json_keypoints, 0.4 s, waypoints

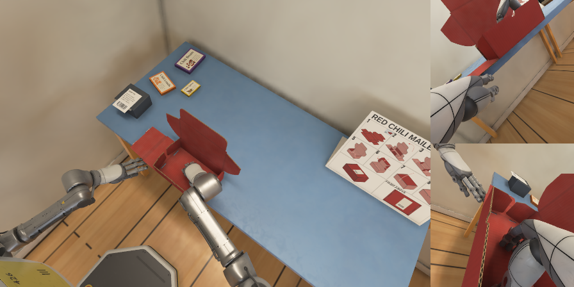R 594 -2 820, 0 -3 -100, 38 92 -3, 74, tips 11 6 134, 25 96 136, 6 96 135, -11 97 131. L 443 258 730, 22 -9 -97, -91 35 -24, 40, tips 30 -104 101, 28 -155 105, 5 -165 110, -19 -156 105. Base. Camera 367 -247 1828, 38 25 -89, 60 -80 3
{"right": {"points": [593.8, 1.6, 939.7, 576.2, -45.2, 820.9, 612.1, 41.7, 818.5], "thumb": [11.2, 5.7, 134.2], "index": [25.1, 96.2, 135.7], "middle": [6.4, 95.7, 135.4], "ring": [-11.2, 96.8, 130.9]}, "left": {"points": [416.7, 268.2, 846.4, 416.2, 268.1, 722.7, 470.4, 247.5, 737.0], "thumb": [30.4, -104.3, 101.3], "index": [28.4, -155.1, 104.8], "middle": [4.7, -165.4, 110.0], "ring": [-19.4, -156.3, 105.0]}, "base": [0.0, 0.0, 0.000]}

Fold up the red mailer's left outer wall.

{"right": {"points": [594.1, 2.1, 926.8, 573.1, -49.3, 810.4, 609.0, 37.9, 803.8], "thumb": [11.0, 5.9, 134.2], "index": [24.1, 94.4, 135.7], "middle": [7.4, 98.2, 137.4], "ring": [-11.1, 96.9, 130.9]}, "left": {"points": [422.3, 274.1, 869.9, 426.3, 272.5, 746.3, 479.5, 249.6, 763.0], "thumb": [30.6, -104.2, 101.4], "middle": [4.7, -165.5, 109.9]}}
